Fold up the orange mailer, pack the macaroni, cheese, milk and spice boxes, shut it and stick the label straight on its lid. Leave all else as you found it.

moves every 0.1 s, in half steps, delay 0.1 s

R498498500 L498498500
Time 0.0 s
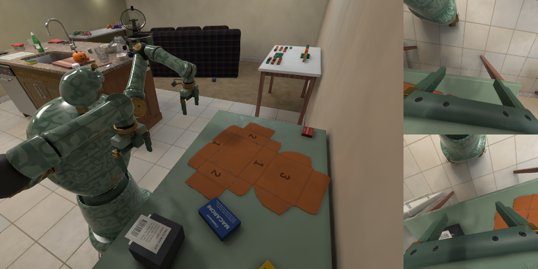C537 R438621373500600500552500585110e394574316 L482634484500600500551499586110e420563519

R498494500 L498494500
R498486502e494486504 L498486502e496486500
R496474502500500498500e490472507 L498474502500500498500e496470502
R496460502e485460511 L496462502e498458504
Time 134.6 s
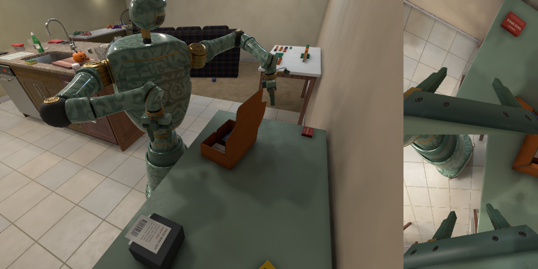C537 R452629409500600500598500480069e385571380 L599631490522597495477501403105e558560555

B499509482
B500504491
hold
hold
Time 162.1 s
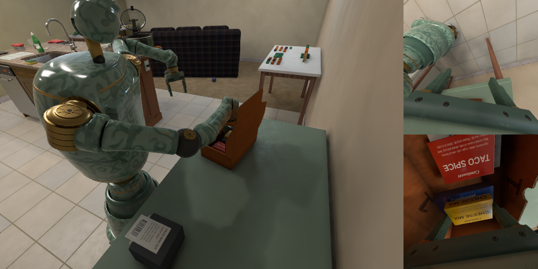C537 R538651438521594527421500562100e484596364 L461631528516594470588500547086e383557544

hold
hold
hold
R500458500
R498416498500502500497
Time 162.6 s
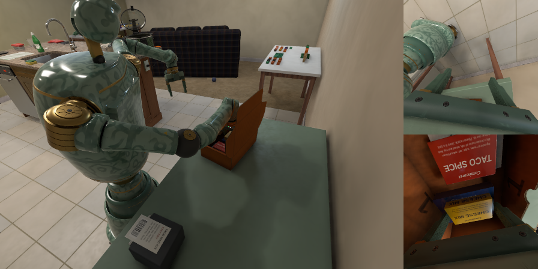C537 R538648438521594527421500562101e485595363 L461631528516594470588500547086e383557544

R485402491
R471416482498500502500
R448444463494500504497
R429472450492500504500
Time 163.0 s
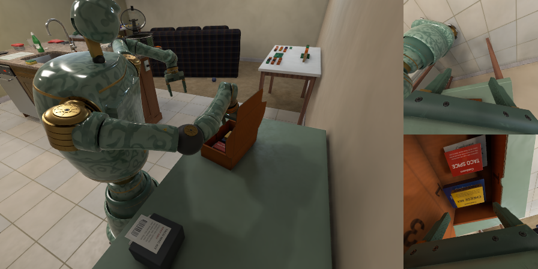C537 R532630434521594525422500563095e488588355 L461631528516594470588500547086e383557544

R419492443492500504497
R414498441494500506500
R414500441492500508497
R414502441492498508500
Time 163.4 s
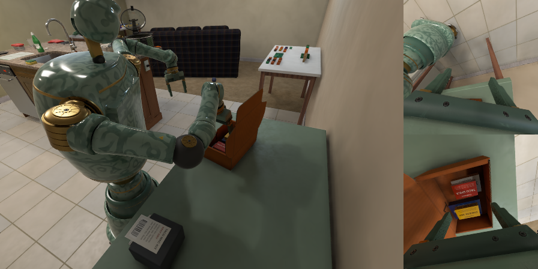C537 R514629422518596521422501563089e488586340 L461631528516594470588500547086e383557544

R414502441492498506497
R421500445492500506500
R448500463494500504497
hold
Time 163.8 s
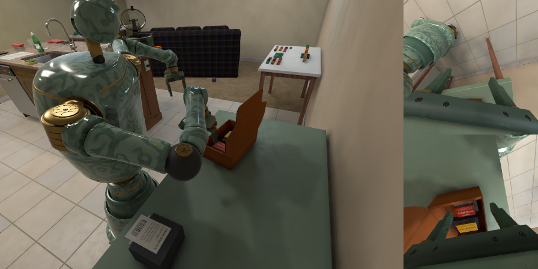C537 R499629411515597517422502562083e486584330 L460631528516594470588500547086e383557544

R498502498500500502497
hold
R498500500500500502497
hold
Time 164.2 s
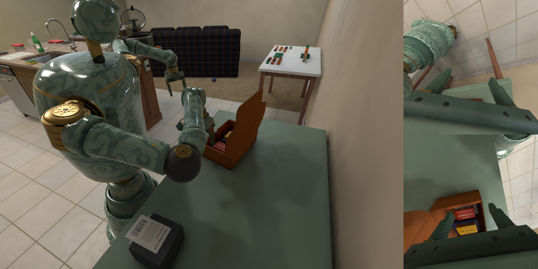C537 R499630411514598517422501562077e486584330 L461631528516594470588500547086e383557544

R500500500498500500497
hold
R498498498500500500497
hold
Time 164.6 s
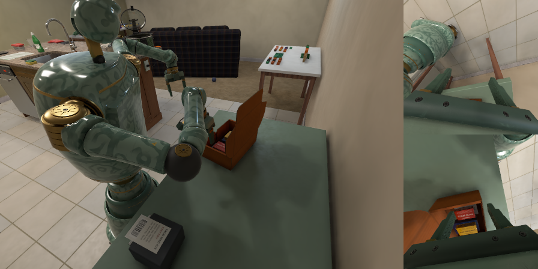C537 R499630411514598516422501562071e486583330 L461631528516594470588500547086e383557544

R500498500500500500497
hold
R500500500500500500497 B500502498
B500506495
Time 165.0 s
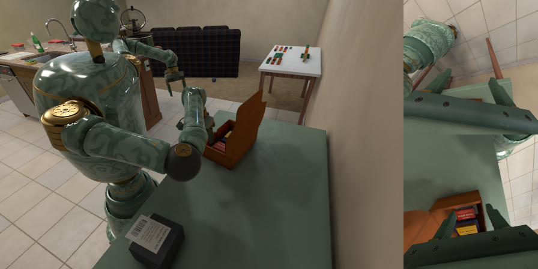C537 R499629411514598516422501562065e486583330 L461631528516594470589500547086e383557544

R498500500500500500497 B499511491
B499516488
R498498502500500500497 B499521484
B499525480
